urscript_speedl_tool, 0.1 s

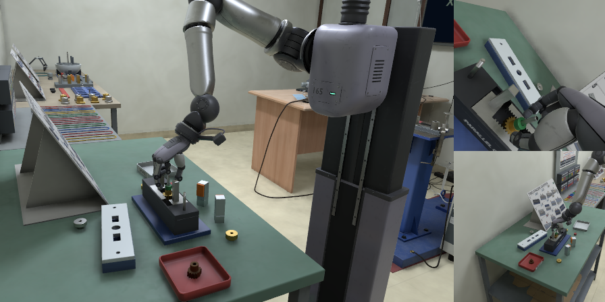R -121 351 804, 0 100 0, -87 0 -50, 15, tips 13 21 104, 13 59 105, 5 38 54, -8 35 49. Base. Camera 436, 2 31 95, 100 -5 0

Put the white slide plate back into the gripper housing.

speedl(in_tool([-0.002, 0.000, -0.021, 0.00, 0.00, 0.00]), a=5)
rq_move(198)
set_thumb([0.000, 0.000, 0.000])
set_index([0.000, 0.000, 0.000])
set_middle([0.000, -0.002, 0.020])
set_ring([0.000, -0.009, 0.028])
set_base([0.000, 0.000, 0.00])
